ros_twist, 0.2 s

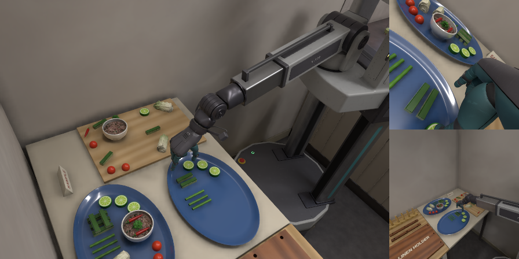R 717 262 73, -2 -1 -100, 94 33 -2, 44, tips 15 4 122, 15 90 122, 6 35 84, -8 31 76, -18 32 66. Base. Camera 922 888 879, -25 -67 -70, -96 26 9

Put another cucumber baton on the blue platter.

twist: {linear: {x: 0.066, y: -0.228, z: 0.009}, angular: {x: 0.00, y: 0.00, z: 0.04}}
gripper: {position: 0.043}
thumb: {thumb_x: 0.000, thumb_y: 0.000, thumb_z: 0.000}
index: {index_x: 0.000, index_y: 0.000, index_z: 0.000}
middle: {middle_x: 0.000, middle_y: 0.000, middle_z: 0.000}
ring: {ring_x: -0.002, ring_y: 0.000, ring_z: 0.006}
little: {little_x: -0.001, little_y: 0.000, little_z: 0.014}
cmd_vel: {linear: {x: 0.000, y: 0.000}, angular: {z: 0.00}}
